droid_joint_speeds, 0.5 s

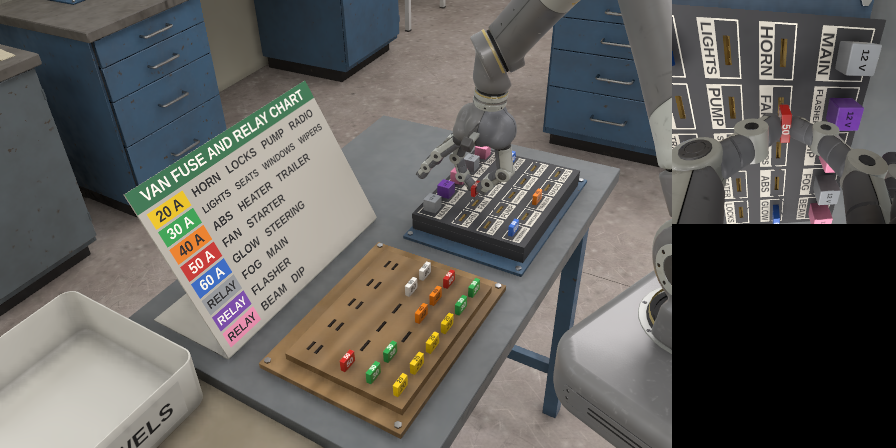R joints 17 27 0 107 -7 47 -52, 586 -138 67, 10 4 -99, 94 34 10, 1, tips 0 -12 174, 30 107 170, 0 12 177, -30 107 170. Torso joints 726. Camera -207 689 799, 69 -43 -58, -58 -81 -9

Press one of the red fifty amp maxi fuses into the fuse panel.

[0.00, 0.00, 0.00, 0.00, 0.00, 0.00, 0.00, 1.00, 0.000, 0.000, 0.000, 0.000, -0.012, 0.007, 0.000, 0.000, 0.000, 0.000, -0.015, 0.007, 0.000]
